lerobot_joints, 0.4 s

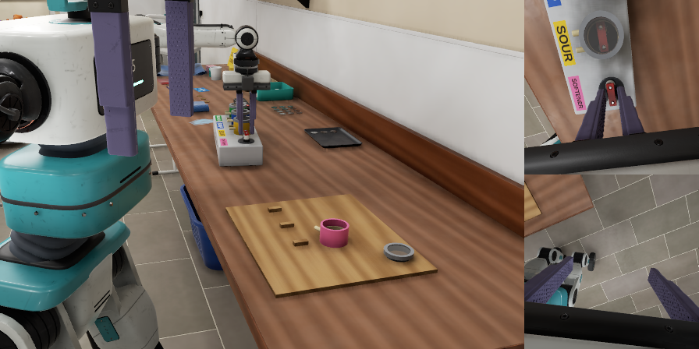R joints -10 127 38 96 -49 107 -152, 357 -362 392, 0 0 -100, 0 -100 0, 128. L joints 89 121 -90 103 91 -89 -87, 185 627 98, 0 -1 -100, 93 36 0, 20. Torso joints 362. Base. Camera 574 -839 531, -21 91 -35, 97 23 1
{"right_j1.pos": -9.6, "right_j2.pos": 127.3, "right_j3.pos": 37.6, "right_j4.pos": 95.6, "right_j5.pos": -49.0, "right_j6.pos": 106.7, "right_j7.pos": -152.3, "right_grip.pos": 100, "left_j1.pos": 89.3, "left_j2.pos": 121.4, "left_j3.pos": -90.2, "left_j4.pos": 103.1, "left_j5.pos": 90.8, "left_j6.pos": -89.1, "left_j7.pos": -87.5, "left_grip.pos": 16, "t1.pos": 362.1, "forward.pos": 0.0, "left.pos": 0.0, "turn_left.pos": 0.0}

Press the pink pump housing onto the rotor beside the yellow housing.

{"right_j1.pos": -9.7, "right_j2.pos": 127.3, "right_j3.pos": 37.6, "right_j4.pos": 95.5, "right_j5.pos": -49.0, "right_j6.pos": 106.7, "right_j7.pos": -152.3, "right_grip.pos": 100, "left_j1.pos": 88.8, "left_j2.pos": 121.0, "left_j3.pos": -86.4, "left_j4.pos": 104.1, "left_j5.pos": 91.8, "left_j6.pos": -92.4, "left_j7.pos": -86.1, "left_grip.pos": 47, "t1.pos": 362.2, "forward.pos": -0.3, "left.pos": 0.0, "turn_left.pos": 0.0}
